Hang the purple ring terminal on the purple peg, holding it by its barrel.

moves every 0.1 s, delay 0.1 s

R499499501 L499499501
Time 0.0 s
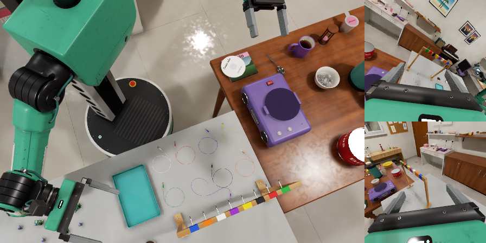C572 R455673244589538474475492403110e365735255 L560661363520531407414459468110e537702486

L496503494
L492510484499500499500
L487518473498500498500
L483524464497501498500
L482527460497501498500
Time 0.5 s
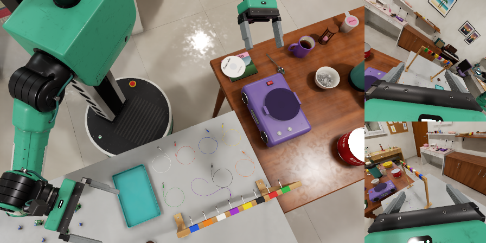C572 R455673244589538474475492403110e365735255 L557667355520529406414460469110e538705482

L483528459497500498490
L483528460497500498500
L484530461497500497491
L486531461496500497500
L487532462496500497490
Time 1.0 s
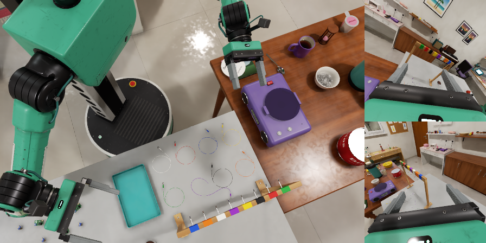C572 R455673244589538474475492403110e365735255 L548685329521522405412463472091e537723460

L489533462497501497500e489527470
L490534463498501497490e488525471
L492535464498500497500e485525472
L493537465498500496488e483524474
L494538466498501496500e484521476
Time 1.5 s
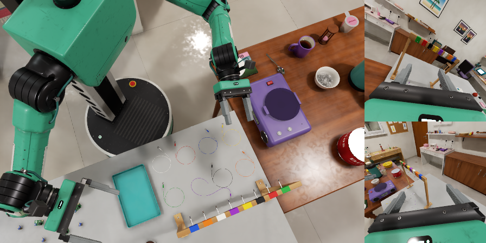C572 R455674244589538474475492403110e365735255 L543704308521517404409467475059e530737444

L496539467499501496487e486517477
L498540469501501496500
L500542470503502496486
L501544471505503495500
L503545473506503495485e504493481
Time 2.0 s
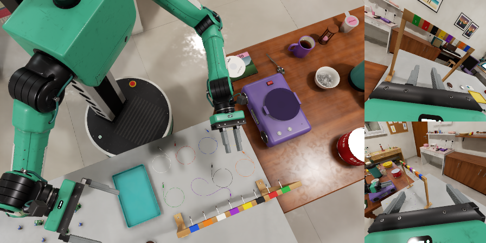C572 R455674244589538474475492403110e365735255 L543725292519518403406474477032e525743435

L505547476509505495500e512483481
L506547478513506495497e518474479
L506544481515507495500
L505540485516507495500
L505536488517508495500
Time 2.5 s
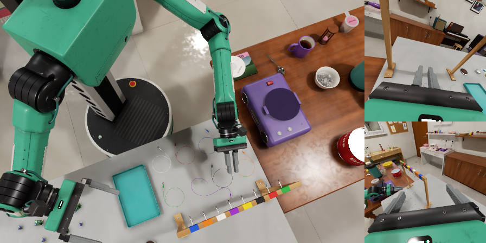C572 R455674244589538474475492403110e365735255 L546750279512536407402488483014e531734424

L504533491517508496500
L505530492517508496500
L503529493517508496500
L502526492515507497500
L501525492513505498500
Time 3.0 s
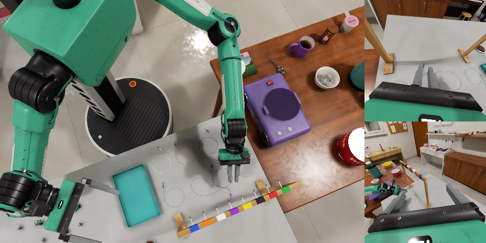C572 R455674244589538474475492403110e365735255 L548768273503562422400499495014e536717409

L501521493509504499500
L500516494
L499510497502500500500
L499503500501500500500
hold
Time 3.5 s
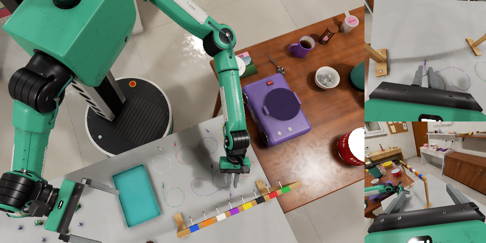C572 R455674244589538474475492403110e365735255 L549777269500571429400500500014e531717397

hold
L499499501
hold
hold
L499498502
hold
L499498502
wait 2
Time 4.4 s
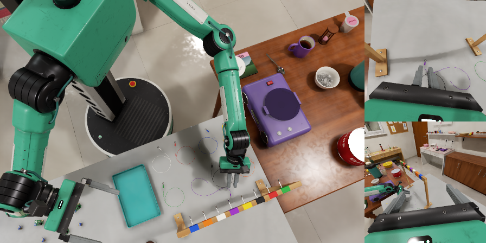C572 R455674244589538474476492403110e365735255 L549777269500571429400500500014e531717397

L500502494
L500506486500499500500
L498510482
L499512483499499499500
L499511489499499499500
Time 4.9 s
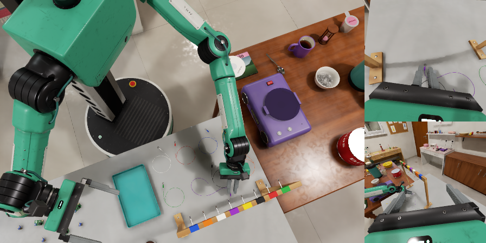C572 R455674244589538474475492403110e365735255 L549782262501571429400500499014e524718388

L499509496
L500506499
L499503500
L499501501
hold
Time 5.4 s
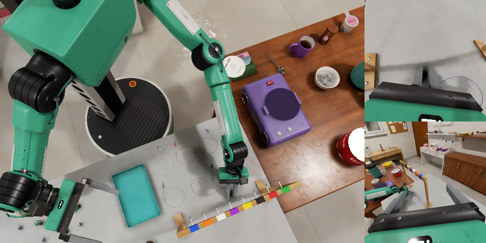C572 R455673244589538474476492403110e365735255 L549785260501570429400500499014e521720385

hold
L500500502500500500486
hold
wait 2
L499499501
L499493501
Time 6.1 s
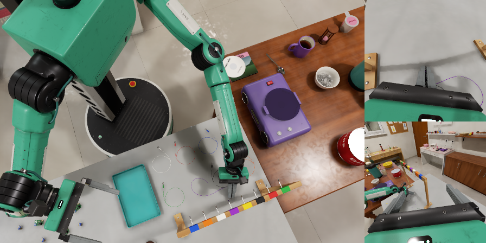C572 R455674244589538474476492403110e365735255 L549785260501570429400500499003e521720385

L499486502
L500478502
L499475502
L499477502
L499482502
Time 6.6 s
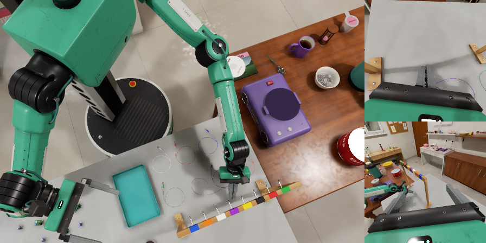C572 R455674244589538474476492403110e365735255 L549778260501570429400500499003e525716387

L498490501
L499496501
hold
hold
L498490505496500498500
L496480508492501497500
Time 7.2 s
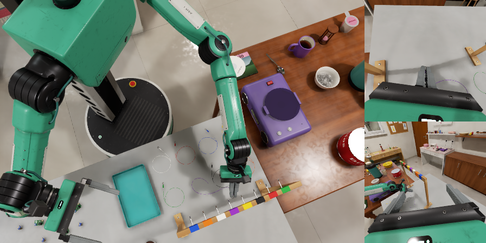C572 R455674244589538474476492403110e365735255 L549773260501570429400500499003e527714388

L494471511488503495500
L491466511485504494500
L489463511483504494500
L488462509483504495500
L488461508483503494500
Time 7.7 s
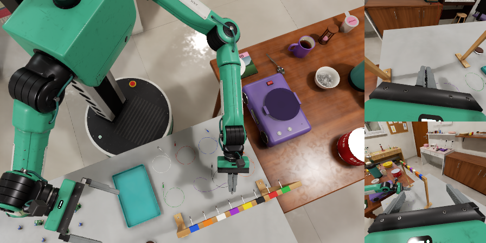C572 R455673244589538474476492403110e365735255 L545759265504553415401510502003e535714403

L487460507484503494500
L487460505484503494500
L487460504483503493500
L488460503483502493500
L488460501483502493500
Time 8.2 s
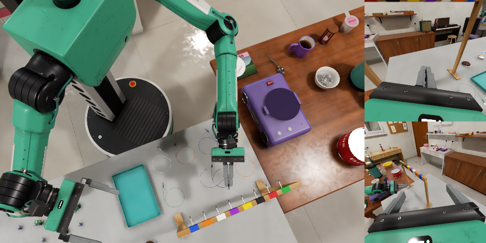C572 R455674244589538474476492403110e365735255 L538736268503522402403525503003e534726415

L488461499483502493500
L488462499483502493500
L489463497484501492500
L491464496484501492500
L493468494484501492500
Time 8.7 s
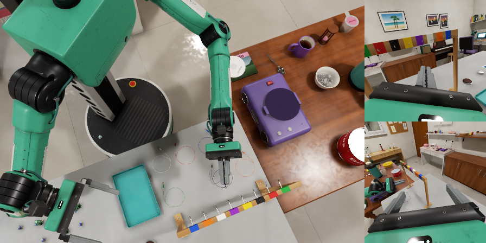C572 R455674244589538474476492403110e365735255 L533717266501495400407537497003e529732414

L495471494484501491500
L497477493487500492500e500492486
L499483494489500494500e503489487
L501489496492500496500e502491490
L501493498495500497500e501494492
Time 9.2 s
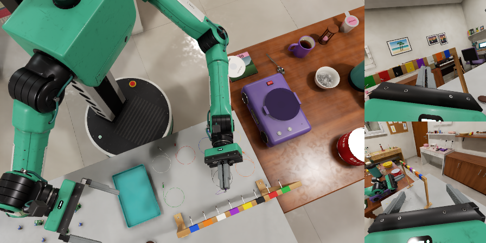C572 R455674244589538474475492403110e365735255 L531704262497470405413548487003e528730407

L500496500497500498500e501496495
L499499501e500498497
Le500498498
hold
hold
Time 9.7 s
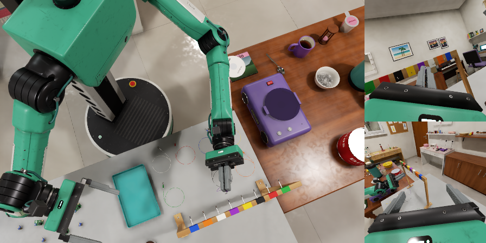C572 R455673244589538474476492403110e365735255 L531702261496465406415550485003e528729406

hold
hold
hold
hold
hold
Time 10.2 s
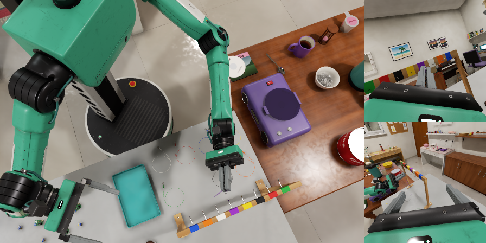C572 R455674244589538474475492403110e365735255 L531702261496465406415550485003e528729406

hold
hold
hold
hold
hold
